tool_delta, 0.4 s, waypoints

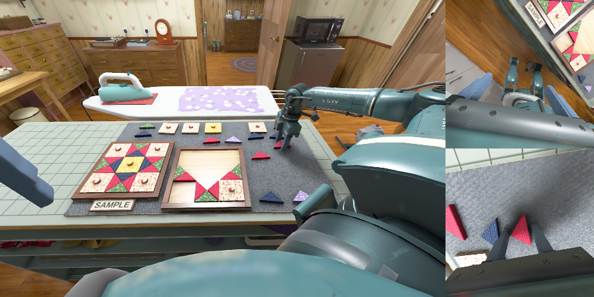R 240 446 511, -1 100 1, 11 1 -99, 48. L -224 138 52, 0 100 0, 82 0 58, 110. Base. Head -35 43. Camera 470, 0 68 73, 100 0 0

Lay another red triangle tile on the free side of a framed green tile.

R500500502500500500485 E501500
